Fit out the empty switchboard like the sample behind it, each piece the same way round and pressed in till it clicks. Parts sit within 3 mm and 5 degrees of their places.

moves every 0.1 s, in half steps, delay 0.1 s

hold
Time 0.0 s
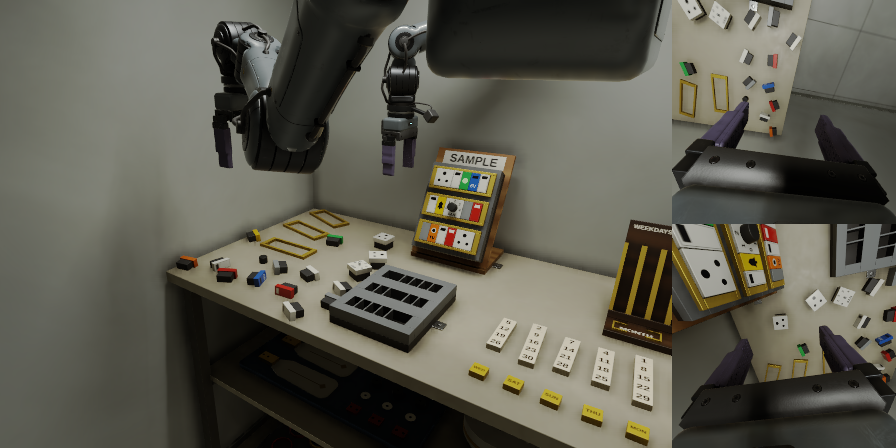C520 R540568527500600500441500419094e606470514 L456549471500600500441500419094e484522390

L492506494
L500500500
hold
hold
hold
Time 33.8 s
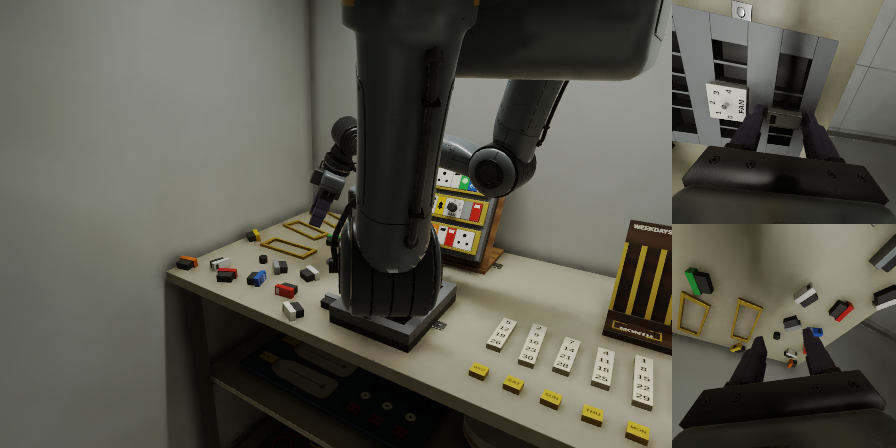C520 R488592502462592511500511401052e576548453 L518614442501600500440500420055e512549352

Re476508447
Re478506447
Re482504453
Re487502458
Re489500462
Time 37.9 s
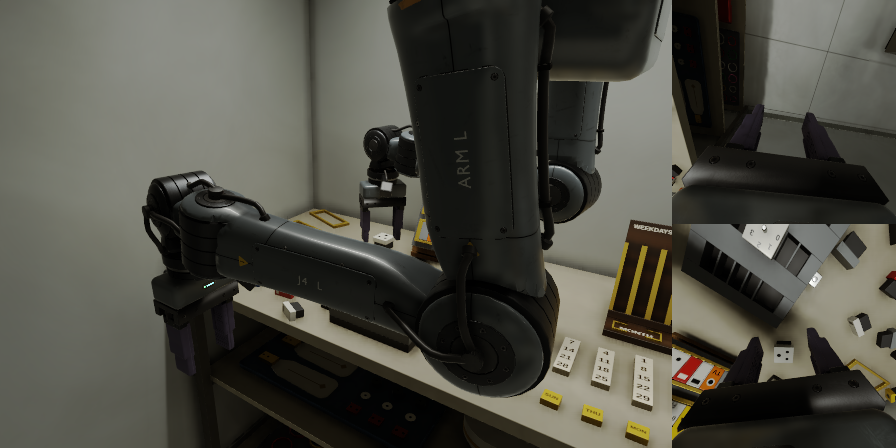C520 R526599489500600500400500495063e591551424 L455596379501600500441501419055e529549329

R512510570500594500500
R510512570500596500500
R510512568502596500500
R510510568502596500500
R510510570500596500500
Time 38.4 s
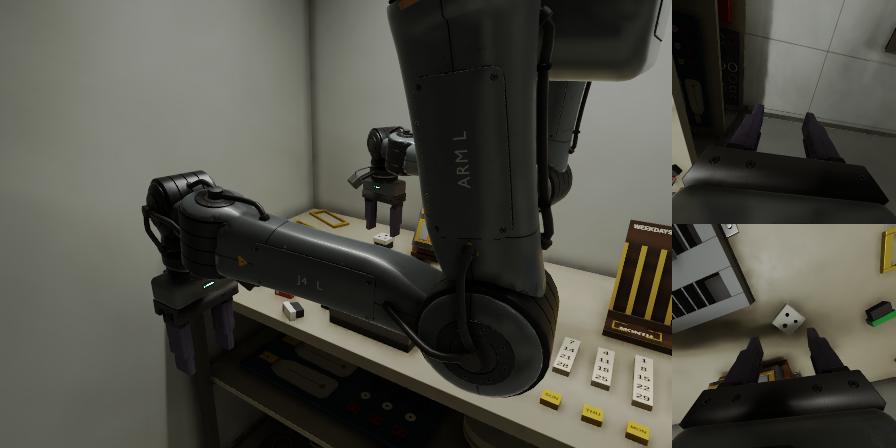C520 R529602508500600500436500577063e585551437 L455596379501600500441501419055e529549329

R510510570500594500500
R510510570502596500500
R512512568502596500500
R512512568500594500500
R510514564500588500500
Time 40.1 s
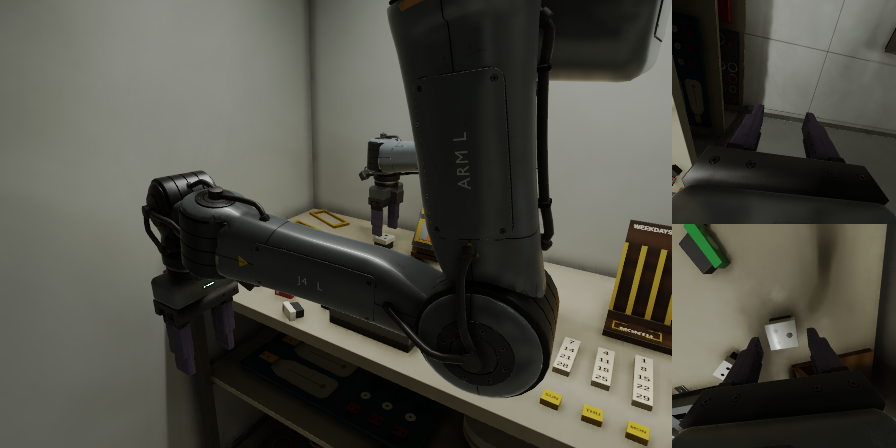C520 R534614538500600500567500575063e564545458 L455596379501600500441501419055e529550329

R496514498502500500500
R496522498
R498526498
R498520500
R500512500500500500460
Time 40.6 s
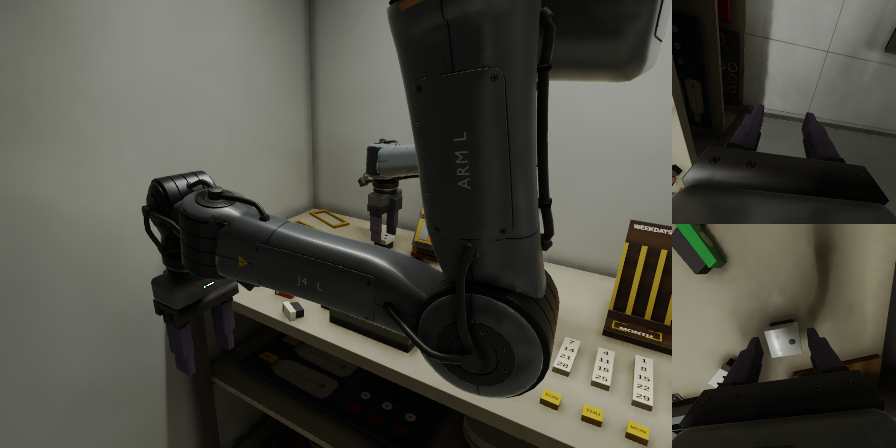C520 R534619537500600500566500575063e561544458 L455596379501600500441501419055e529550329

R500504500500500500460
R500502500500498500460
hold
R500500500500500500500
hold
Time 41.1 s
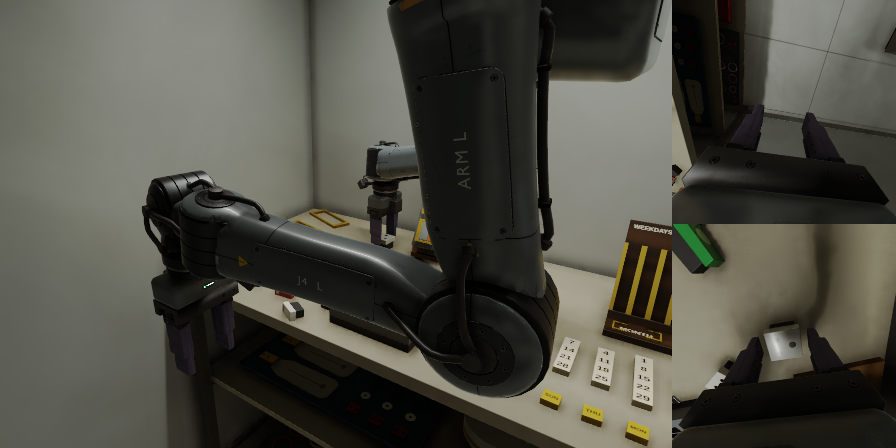C520 R534620538500600500566500575063e561544458 L455596379501600500441501419055e529550329

hold
R500500500500500500460
R500500500500500500490
R500500500500500500490
R500498500500500500490
R500486500 L500500500500500502500
R500472500
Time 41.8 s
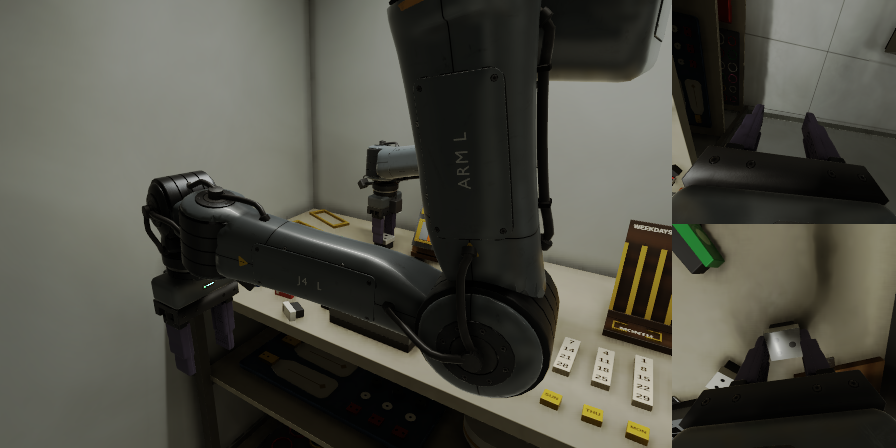C520 R534620537500600500566500575044e561544458 L455596379501600500441501419055e529550329

R500456496500492500500 L502498498
R500444486500480500500
R497452466500456500500
R492468448498430498500
R488480434498412498500
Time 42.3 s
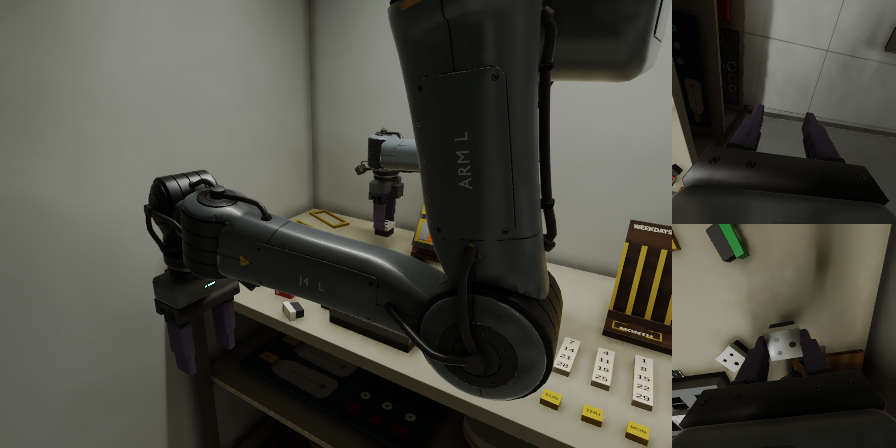C520 R533608534500600501552499586044e569547456 L456596378500600500441500419055e530550328

R490484430500404500500
R489488428498400500500
R487490426498398500500
R487488428500398500500
R489488428500400500500
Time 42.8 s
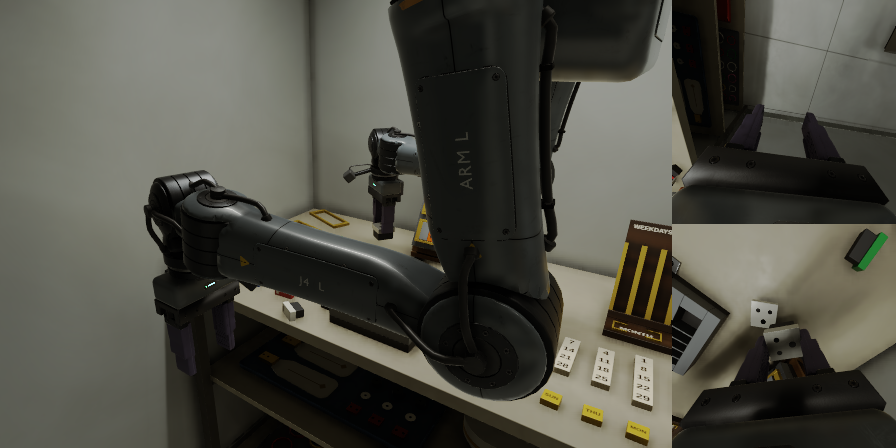C520 R530603515500600501462499593044e582551442 L456596378500600500441500419055e530550329

R489488428498400498500
R487488428498398498500e520500449
R489488428500400500500
R489488428498400500500
R489488428498400498500
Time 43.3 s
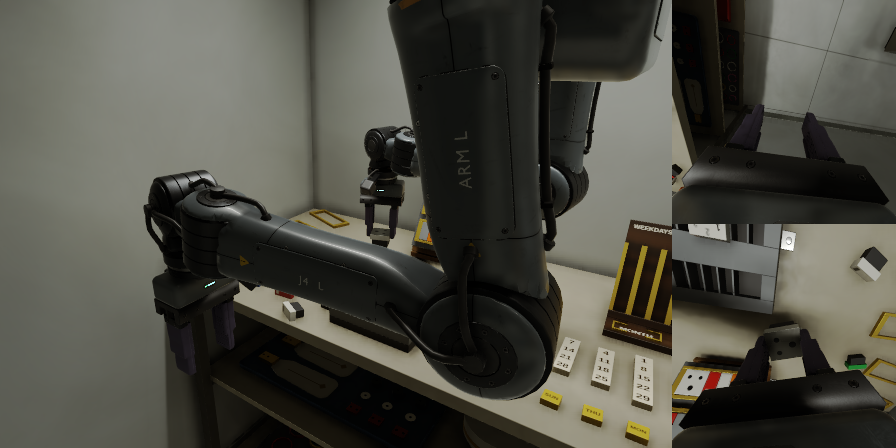C520 R527600494500600501402500520044e590551429 L455596378500600500441500419055e530549328

R487488428500400498500
R490490430500404500500
R490490436498412500500
R492492452498434500500
R495494470500458500500
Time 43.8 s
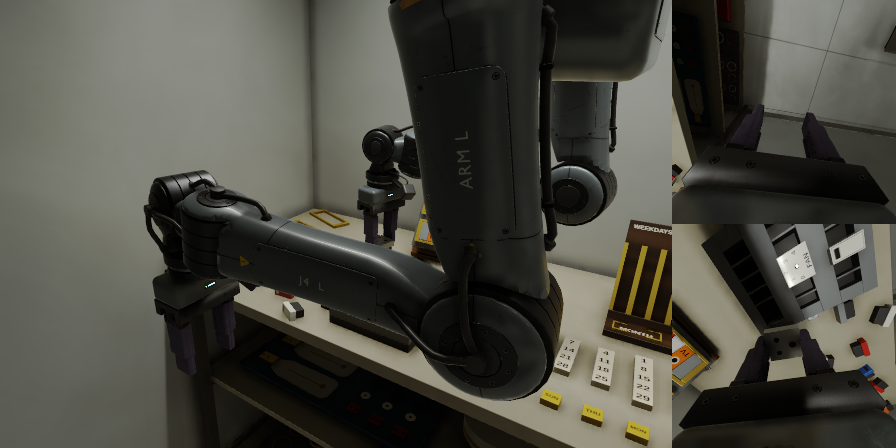C520 R524597475500600501426501433044e594550419 L456596378500600500441500419055e530549328

R498498486500478500500
hold
hold
hold
hold
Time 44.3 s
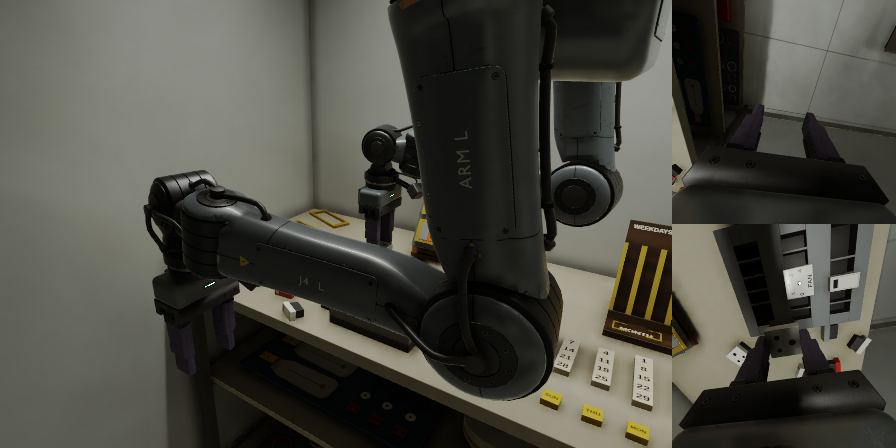C520 R523596471500600501441500419044e595549417 L455596378500600500441500419055e530549328

hold
R486496514500514500500
R467492529500532500500
R440488552500554500500
R418484569500574500500
R409480579500586500500
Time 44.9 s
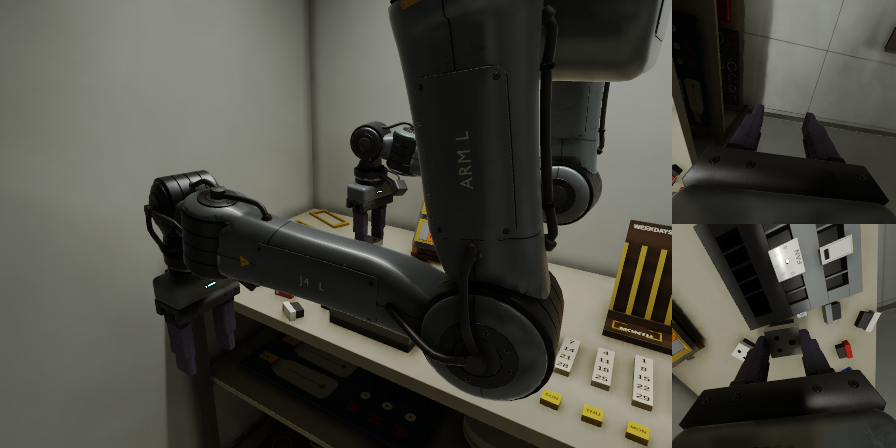C520 R516595477500600500424500436044e588551424 L456596378500600500441500419055e530549328

R411480579500590500500
R432486564500592500500
R456492546502596502500
R485500525502598502500
R502504510500600500500
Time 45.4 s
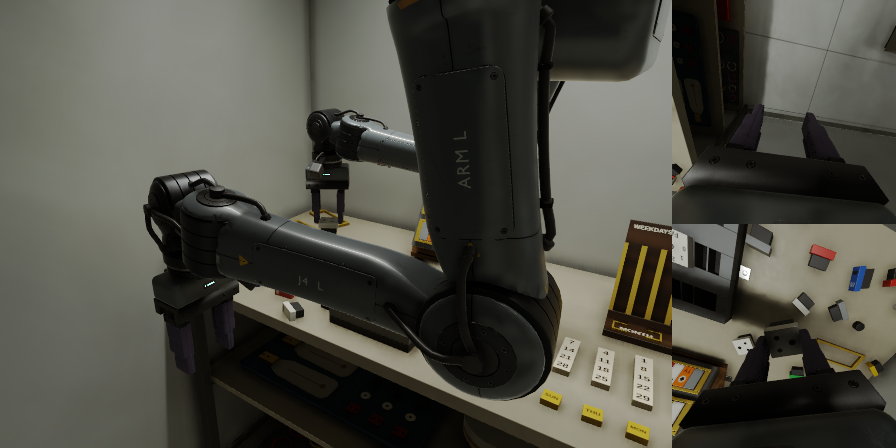C520 R496590496501600500402501518044e569549445 L455596378500600500441500419055e530549328

R510506504500600500500
R514506502502600500500
R530510491502598500500
R549516476500594500500
R574522455500588500500e575510475
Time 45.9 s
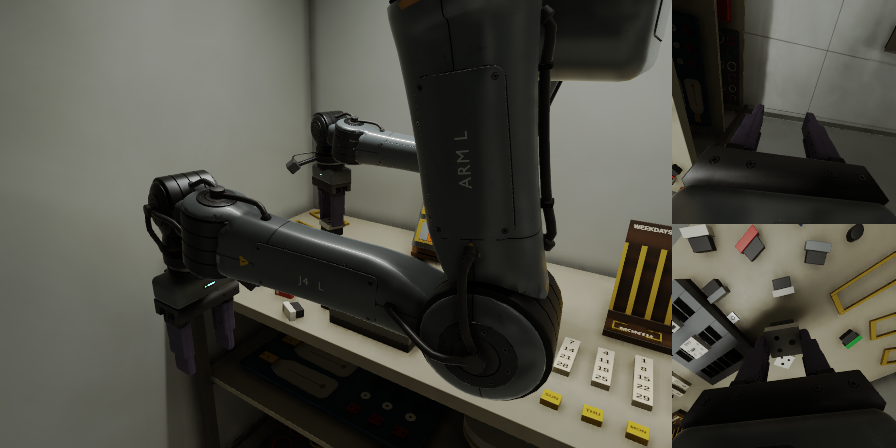C520 R499592497501600500459500591044e573549450 L455596378500600500441500419055e530549328

R594524441500586500500e599508467
R604528434500584500500
R602530434500580500500
R582536447500564500500
R559542462500546500500
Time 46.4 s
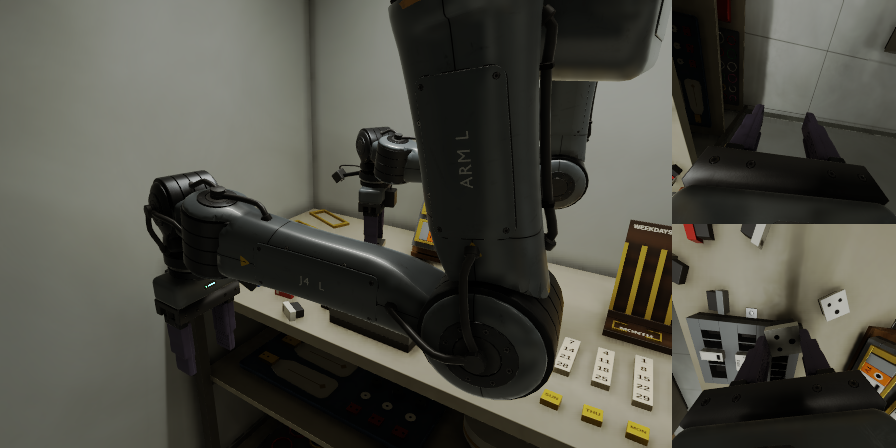C520 R524599481500600500540500592044e599550441 L456596378500600500441500419055e530549329

R531536479500526498500
R512526492500510498500
R502514502
hold
hold
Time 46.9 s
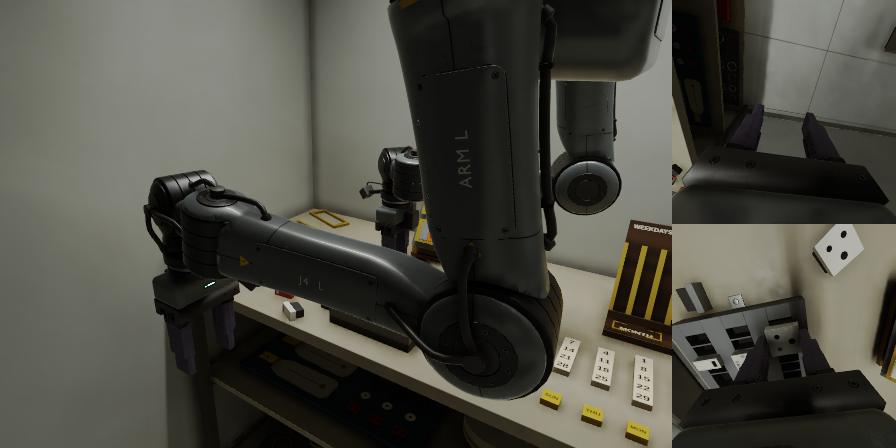C520 R533607476501600500560500580044e603549431 L455596378500600500441500419055e530549328

hold
hold
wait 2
R496496498498500498500
R494494496496500498500
hold
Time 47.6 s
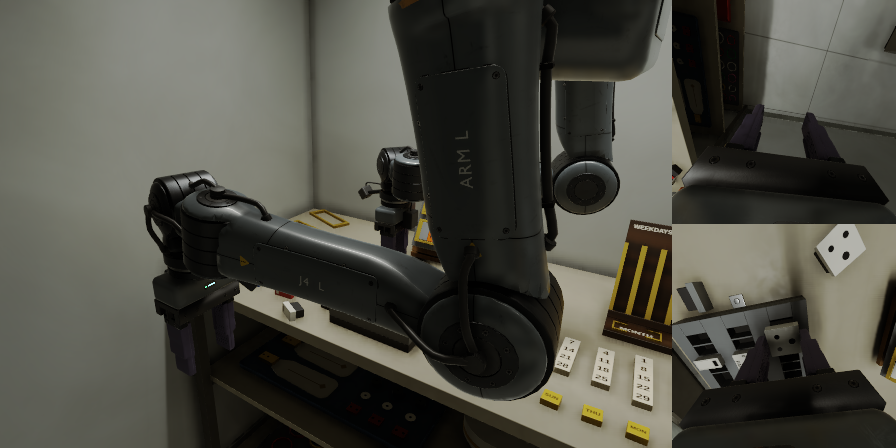C520 R532607475502600499560500580044e603549432 L456596378500600500441500419055e530549328

R500502500
R502510500
R500518500
R498524500
R500526500
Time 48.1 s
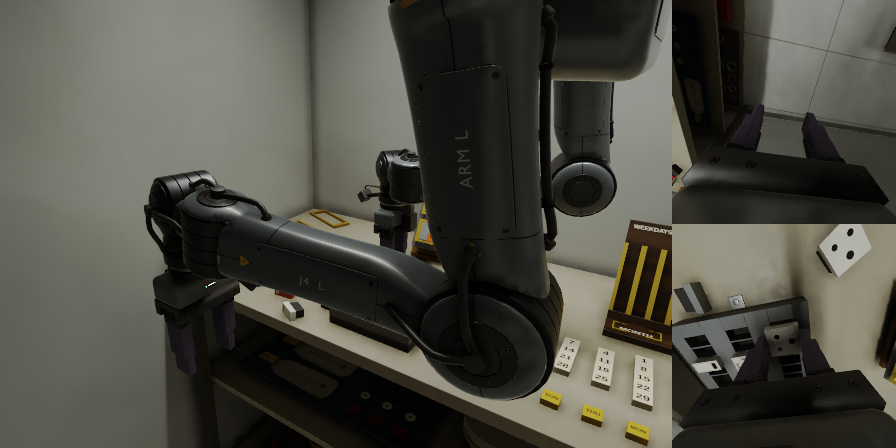C520 R532610476502600498560501580044e601550431 L456596378500600500441500419055e530549328

R500526500
R500526498
R500526498500498498500
R500530498
R500528498
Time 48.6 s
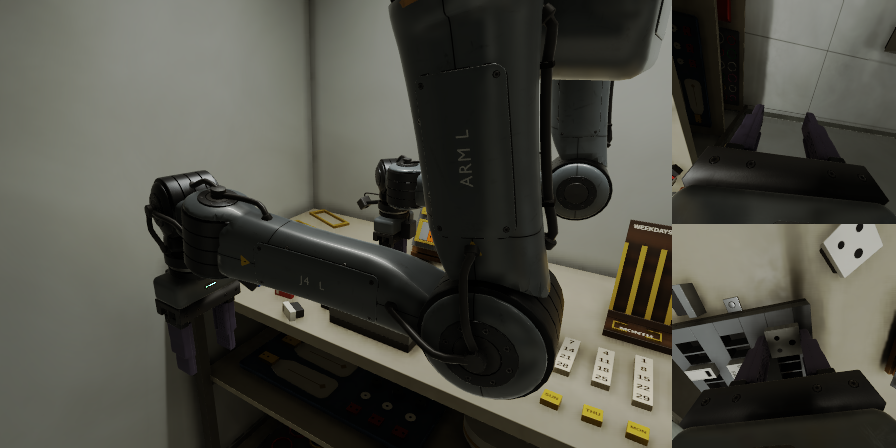C520 R532613476502600498559501580044e597550426 L456596379500600500441500419055e530549328

R500524498 L498498498
R500514498
R500506498
R500502498
hold
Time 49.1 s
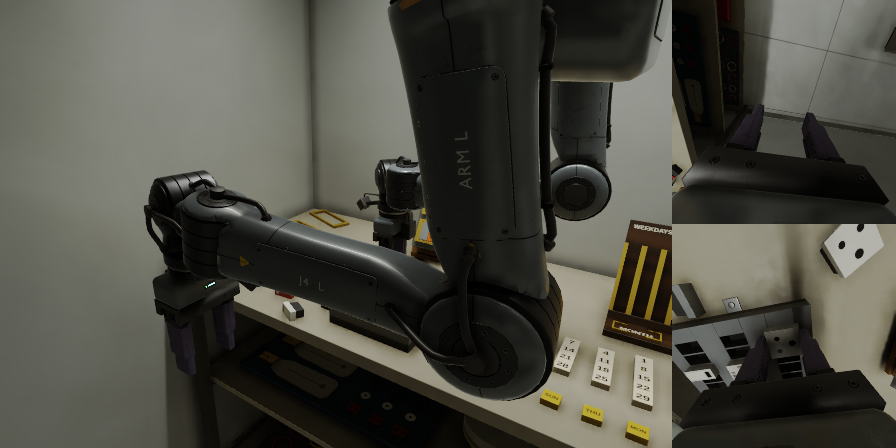C520 R532614476502600498559501580044e597550427 L455596378500600500441500419055e530549328

hold
hold
R500500498
R500496498
hold
hold
R500496498500500500511
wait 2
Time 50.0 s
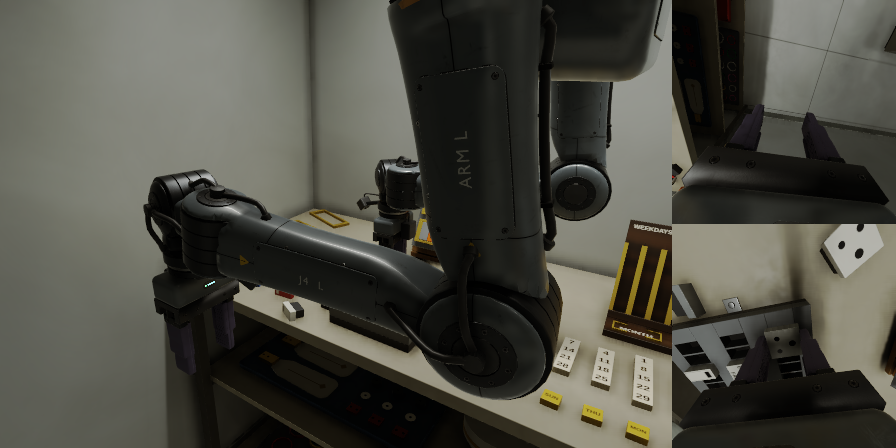C520 R532614476502600498560501580044e597550427 L455595378500600500441500419055e530549329

hold
hold
hold
R500494500
R500482500
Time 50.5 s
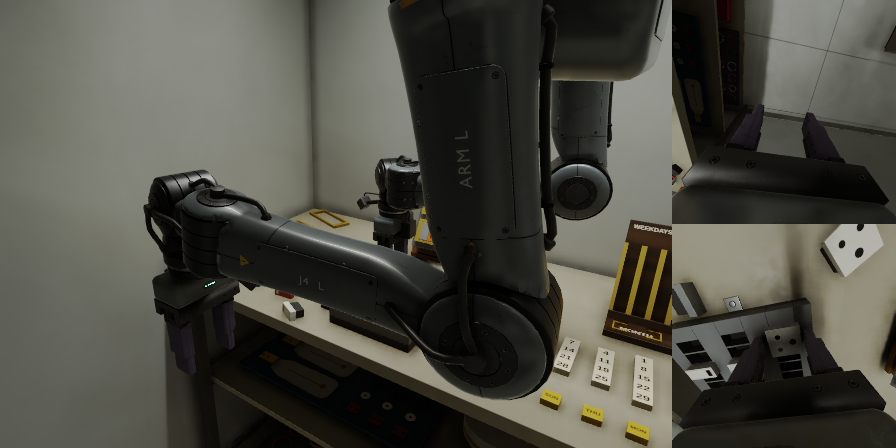C520 R532613475502600498559501580055e598550427 L455595378500600500441500419055e530549328

R496466504500494500500
R488452508500482500500
R471450517500462500500
R451460528500438500500
R437470536500420502500
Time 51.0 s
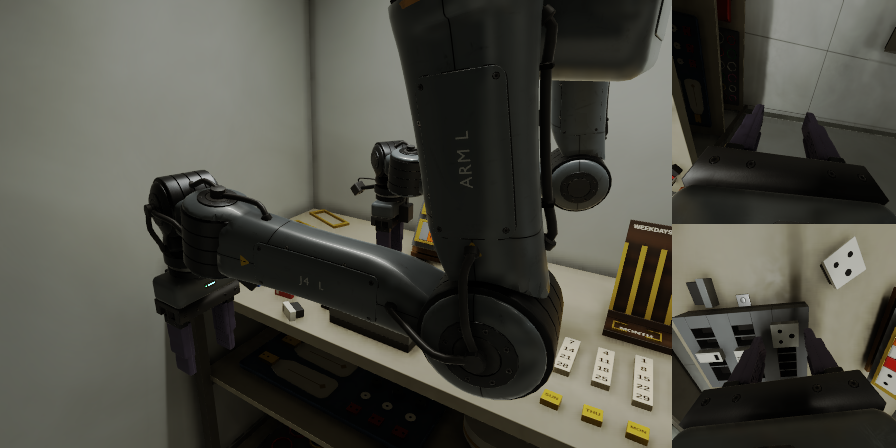C520 R529603477502600498546500589055e601549438 L456596378500600500441500419055e530549329

R431476538500410502500
R437482534500404500500
R451484526500404500500
R466488513500404502500
R482492501500402502500
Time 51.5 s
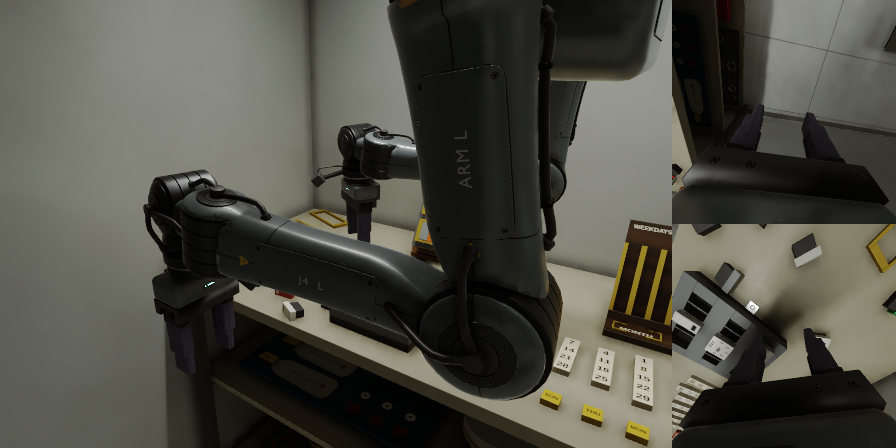C520 R512597487502600500462501593055e587550443 L455595378500600500441500419055e530549328

R490494496500404502500
R492492494500404502500
R496492490500404500500
R505496484500404500500
R521500473498404500500
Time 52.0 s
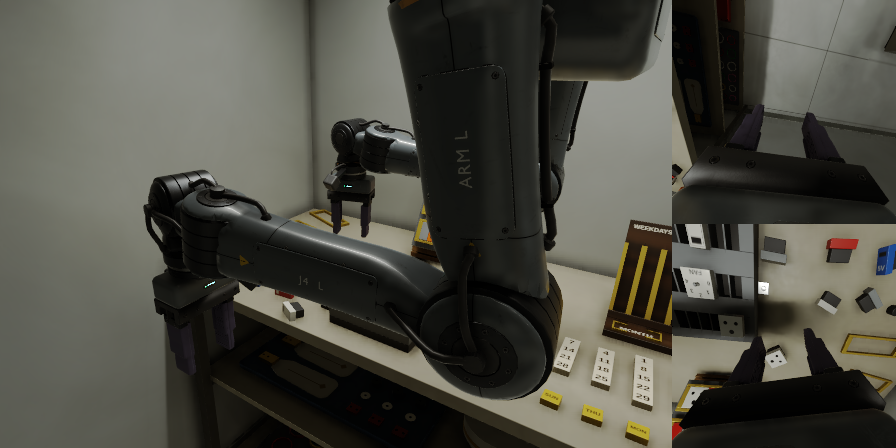C520 R509594486500600501403500524055e585551438 L455596378500600500441500419055e530549328

R537504461498402498500
R546506454500406498500
R550506452500410500500
R545504458500424500500
R529504471500448500500
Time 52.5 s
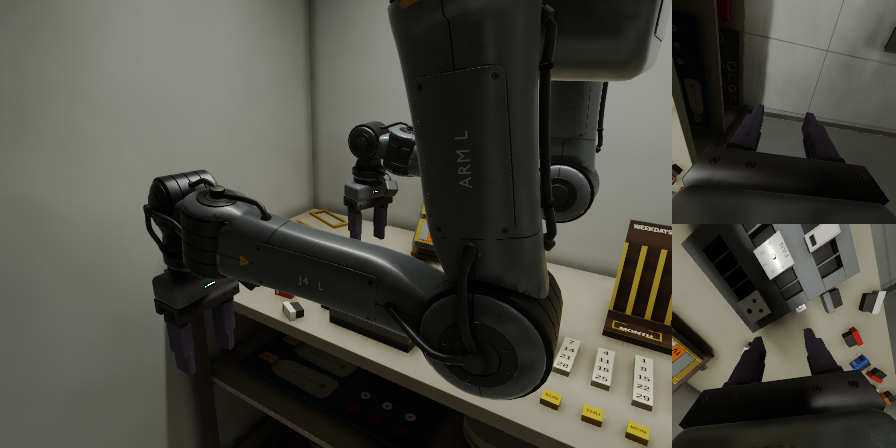C520 R519595475500600500422500438055e593551424 L455596378500600500441500419055e530549329

R516502485500470500500
hold
hold
R500500500
hold
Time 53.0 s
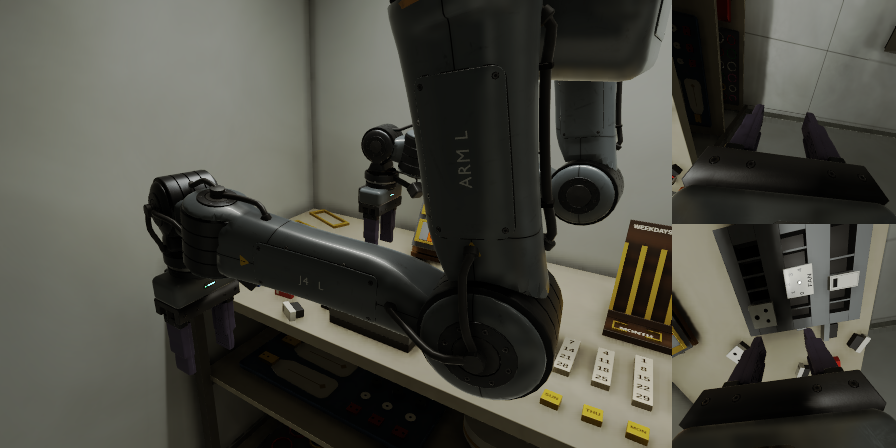C520 R523595471499600500441500419055e597549419 L455596378500600500441500419055e530549328

hold
L498500500498500500500
hold
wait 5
L500500498
hold
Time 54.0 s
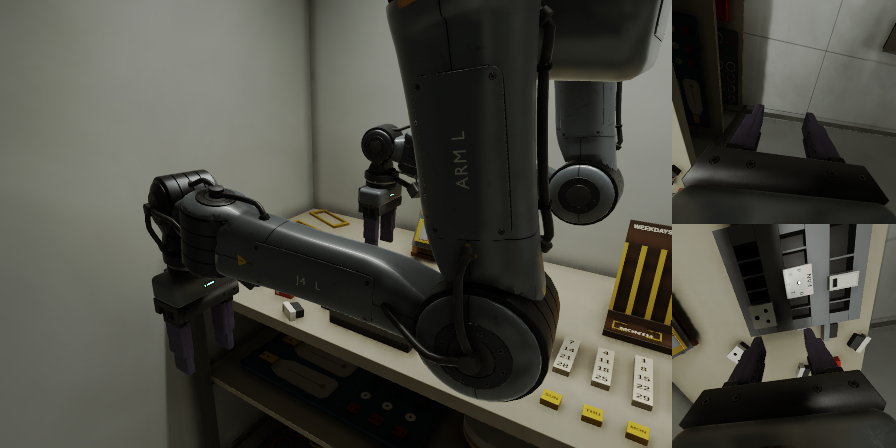C520 R523596471499600500441500419055e597549419 L455596378500600499441499419055e529549328

hold
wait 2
L502500502
L502500502502500500500
hold
hold
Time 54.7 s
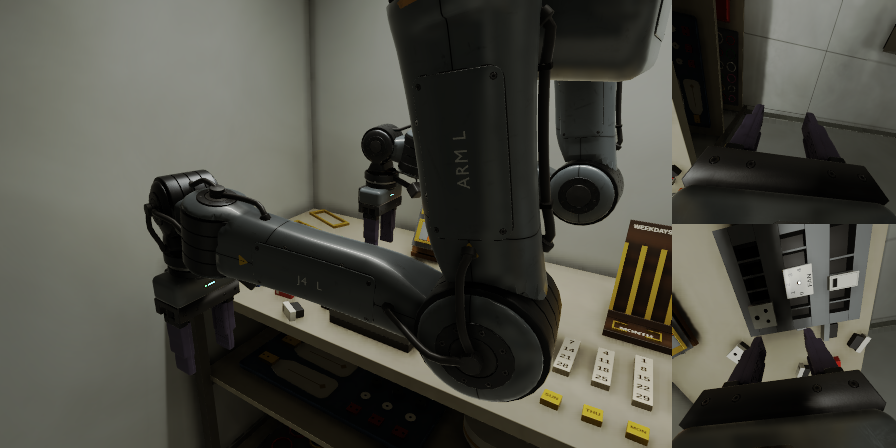C520 R523596471499600500441500419055e597549419 L455596378500600500441500419055e529549328

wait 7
L498500500
hold
hold
hold
L500500502498502500500
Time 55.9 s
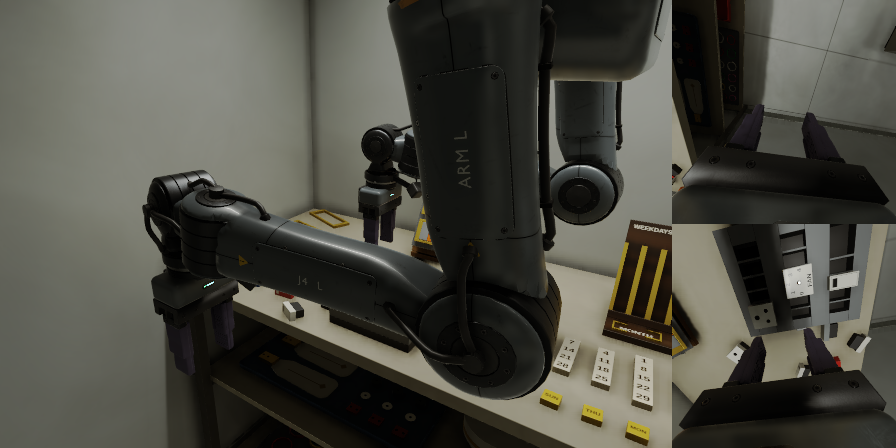C520 R523596471499600500441500419055e597549419 L455596378500600500441500419055e529549329

hold
L500500500
L502500498
hold
hold
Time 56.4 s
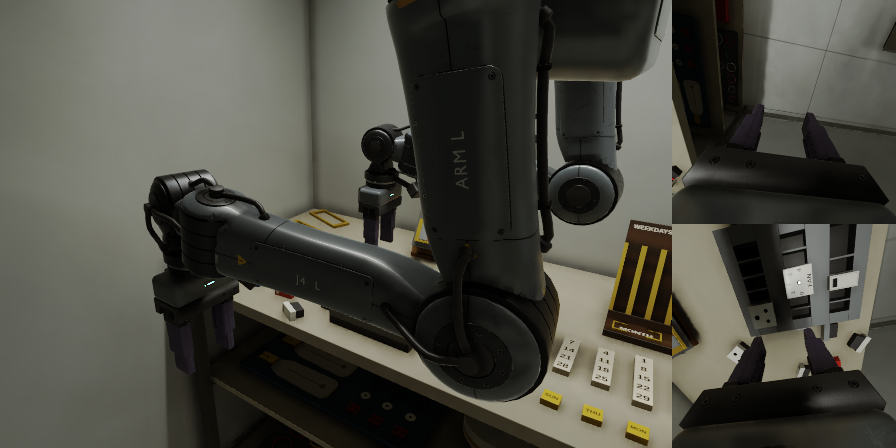C520 R523596471499600500441500419055e597549419 L455596378500600499440499420055e529549328

hold
Le504500508
Le509500520
Le509498526
Le507498528
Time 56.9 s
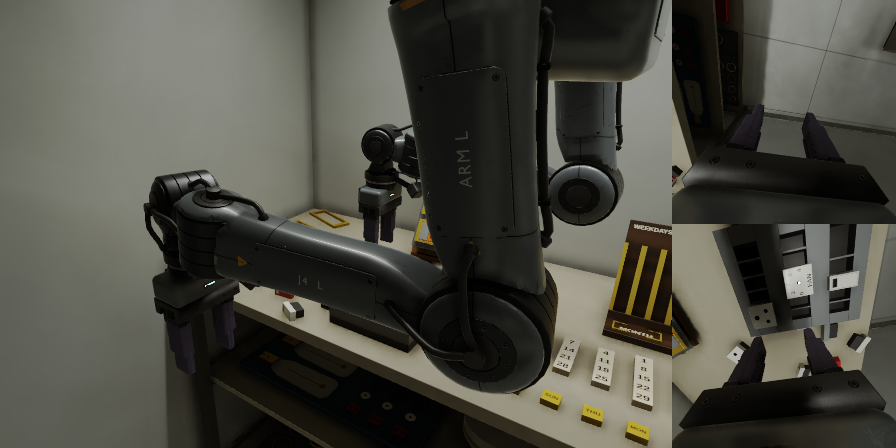C520 R523596471499600500441500419055e597550419 L455595378500600499440499420055e530549330

L502500502e507498528
L507504516500512502500e501500516
L511506536502528502500e492502504
L518512567504552502500e480504503
L527516597506574504500e466506507
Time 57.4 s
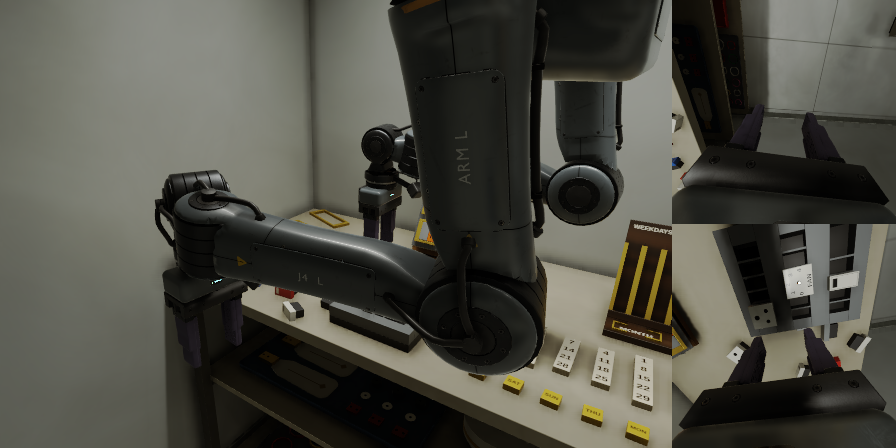C520 R523596471499600500441500419055e597550419 L457597384499600501429500430055e530549335

L534520613508586504500e459506517
L538520619508592502500e453504532
L540520621508594502500e450502546
L540520623510594500500
L540520623510592498500
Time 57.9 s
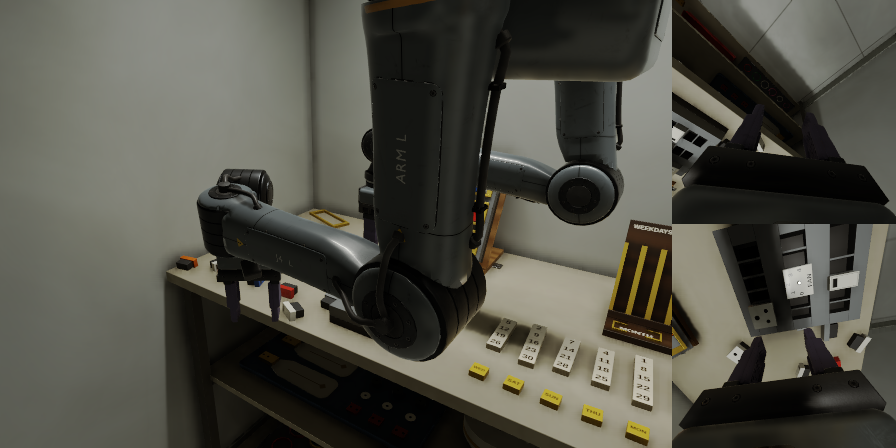C520 R523596471499600500441500419055e597549419 L467602416500600508400499508055e518551342

L542520621510592496500
L540520619508592494500
L540522613508588494500
L533528591506570494500
L522536559504548496500
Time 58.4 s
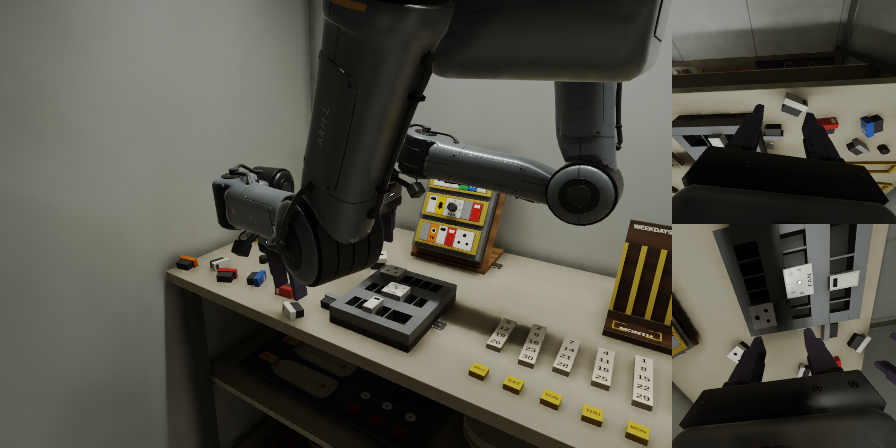C520 R523595471499600500441500419055e597550419 L479609448513599510441500581055e497545363

L511536532502526498500
L502528512
L500514502
L500506500502500500500
L500502500
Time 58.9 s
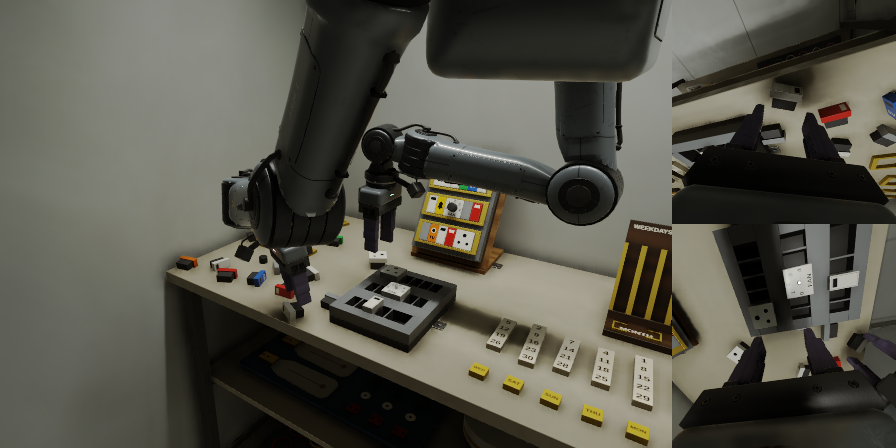C520 R523596471499600500441500419055e597550419 L481616454516598508456500590055e488538371

hold
hold
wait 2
L502508500
L504518500
L506528502
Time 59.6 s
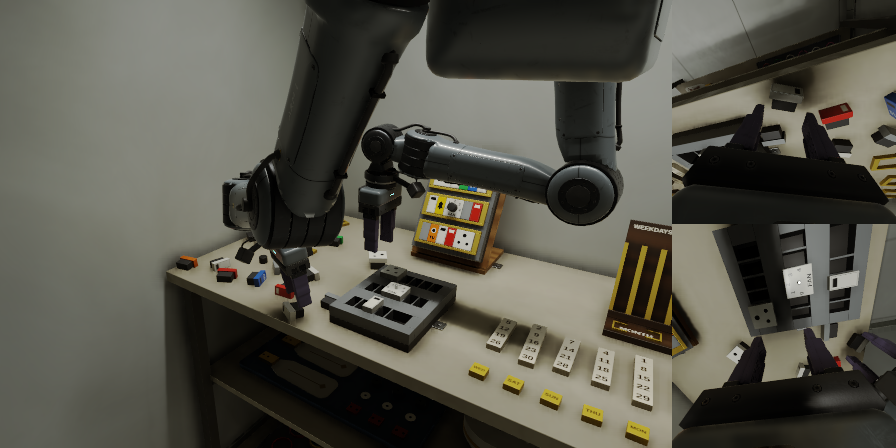C520 R523596471499600500441500419055e597550419 L481617454516598508456499590055e488539371

L506534502
L504528502
L502516502500500498460
L502506502500500498460
L500502500500500500460
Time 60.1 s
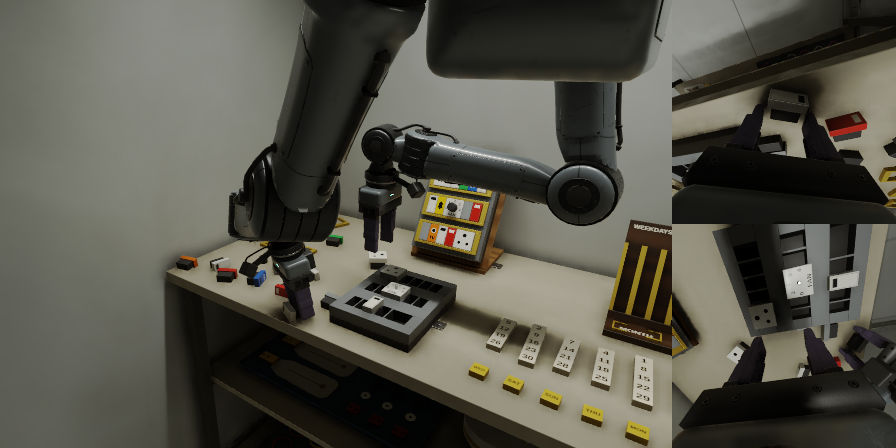C520 R523596471499600500441500419055e597550419 L482624454517598508456500590055e487537372

hold
L500500498500500500460
L500500500500500500464
L500498500
L500486500
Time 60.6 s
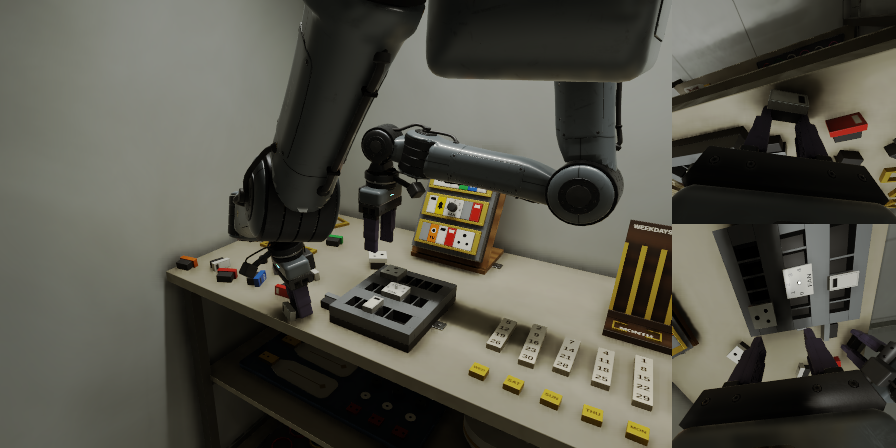C520 R523596471499600500441500419055e597550419 L482624454517598508456500590035e487537372

L502472500
L502454498498508504500
L504442490496520508500
L509448478495542516500
L513462466493566526500
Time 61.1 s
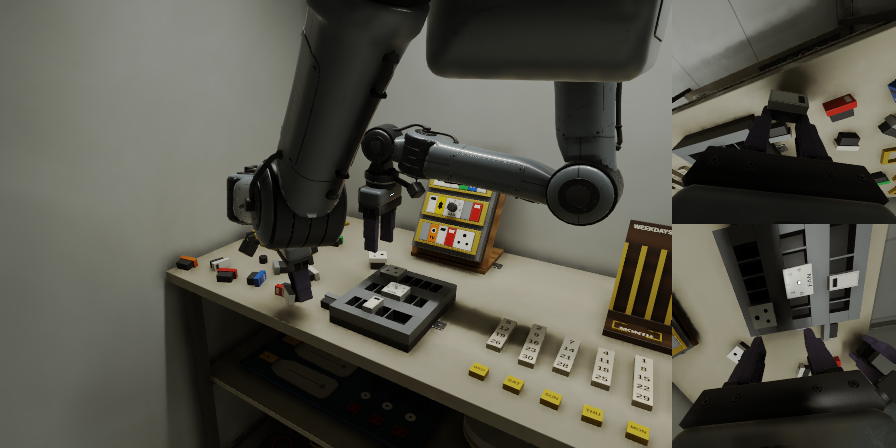C520 R523595471499600500441500419055e597550419 L483613452513599505467499594035e489539371

L515472457495582534500e509516472
R500500498500502498505 L514476455501590540500e506528442
R497494482498514496500 L519476459509594540500e467522423
R491484466494532496500e496500498 L519476463515594537500e415498419
R482474445490554492500e492500494 L519476467519590531500e377472416
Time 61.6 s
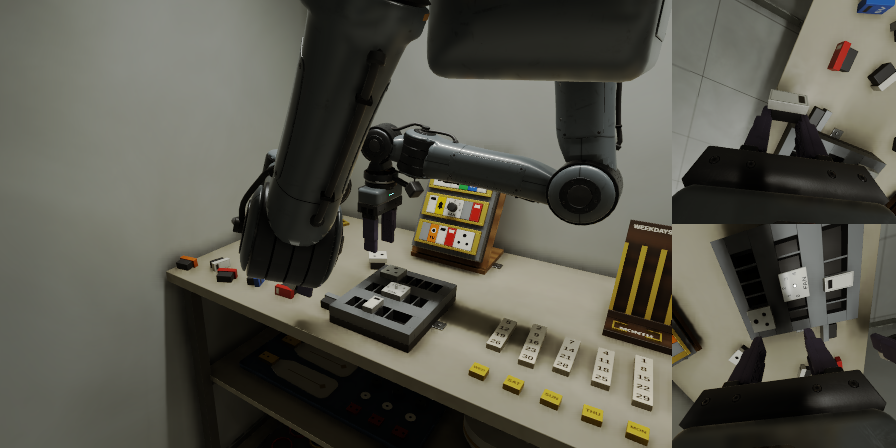C520 R523594469501600499434500424055e597550419 L488605442481597511547499588035e487543359

R477466425488570490500e490500496 L523480469523584525500e363446419
R479462417486576490500e490500488 L527482471527578517500e363424429
R479464419484578493500 L527482471528574511500e380416440
R475464419482578497500 L525480473530574509500e408420443
R471460411480586501500 L529476471536580505500e426422441
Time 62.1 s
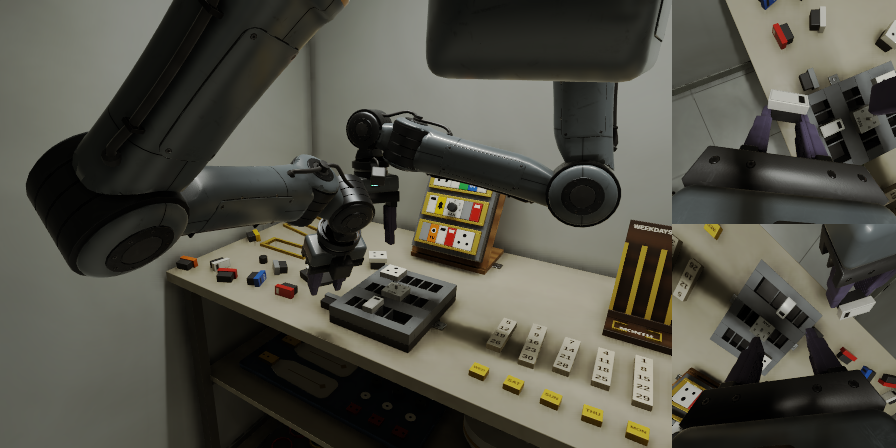C520 R517585448503599484401500483060e594550417 L495599433485586549595500530035e454528340

R469458403478594503500 L535470467540588501500e440424438
R469468409480586505500 L535468465542590495500e454434444
R471484427484568505500 L537470467538584489500
R482500455490540504500 L527476475528564489500
R491508478496518502500 L515484483518542491500
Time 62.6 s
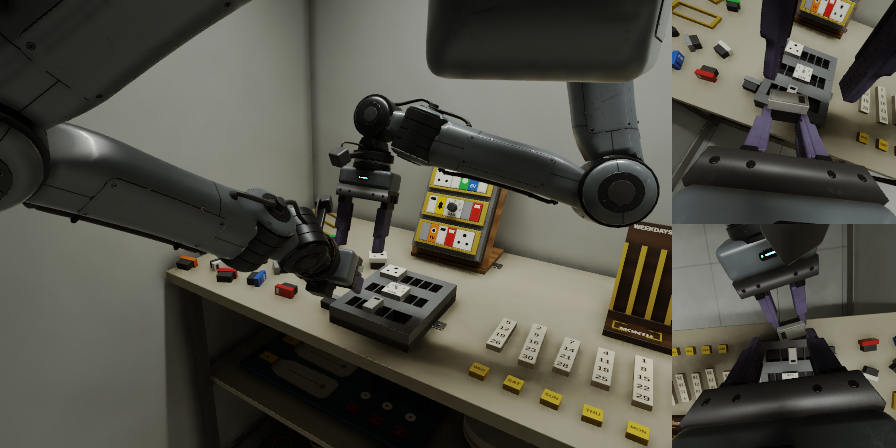C520 R509577425482594472416501554060e598546406 L505592423536564568588499453035e439510325

R496508492 L506492494508520494500
L498498500502506498500
R500500502500500500500
hold
R500500500
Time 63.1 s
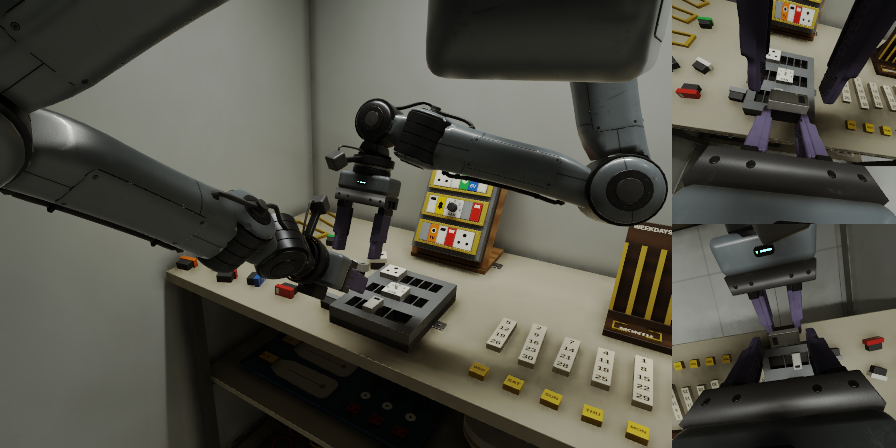C520 R508578423481594472419501559060e600546404 L507590421548559565581499441035e437507324

hold
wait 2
R498506498
R498514496
R496520494
R496522494
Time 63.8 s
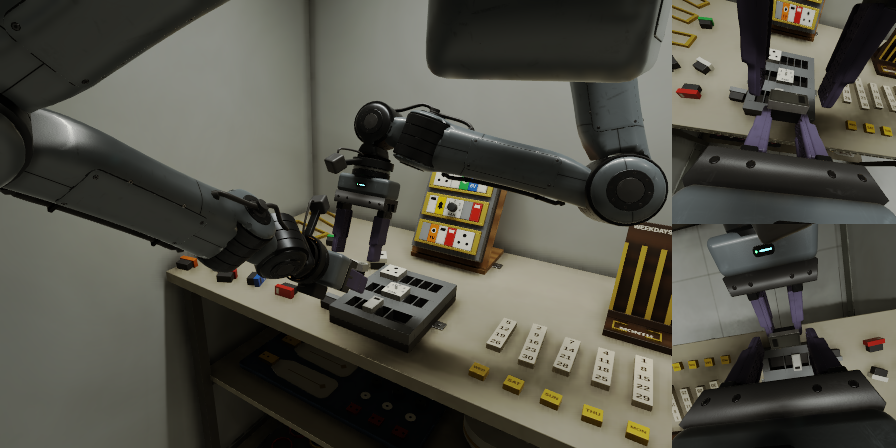C520 R508580423481594472419501559060e600545404 L506590422548559565581499441035e437507324

R496518494
R498512496500500500460
R498504498500500500460
R498500500500502500460
R500500500
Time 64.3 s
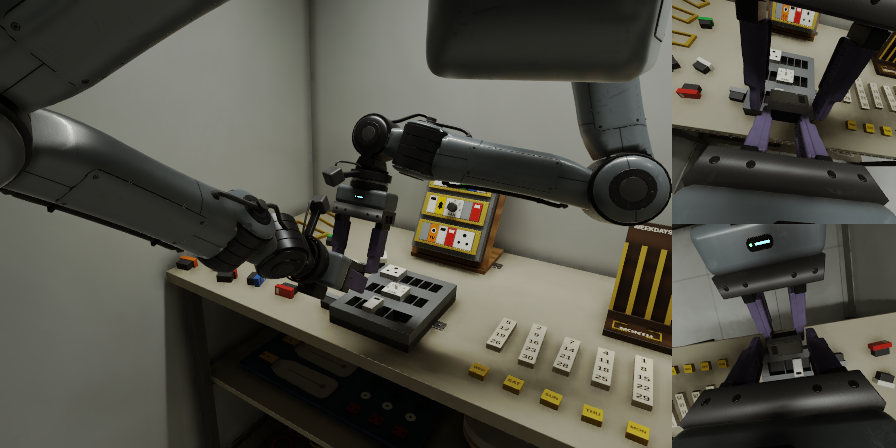C520 R507584421481594472419501558060e600545403 L506590421548559565581499441035e437507324

hold
R500500500500500500460
R500500500500500500490
R500500500500500500490
R500500500500500500490 L500500500500500500517
hold
